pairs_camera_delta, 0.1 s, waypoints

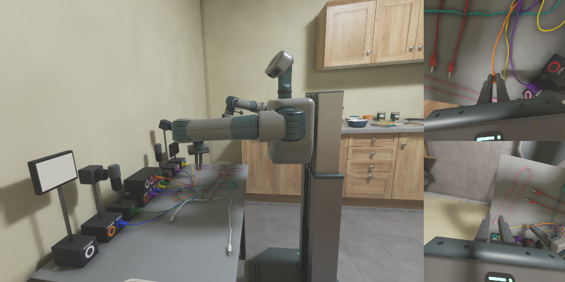R 87 -35 1509, -22 95 24, -17 21 -96, 23. L -86 176 1335, -1 89 46, -96 12 -25, 10. Base. Camera 1301, -6 -98 -20

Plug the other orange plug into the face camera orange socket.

R: position x=+1 y=+0 z=+1 | L: position x=-10 y=-74 z=-34 rotation rx=-0.4 ry=-5.4 rz=-1.1 grip=-10 | base forward=+0 left=+0 turn_left=+0.0
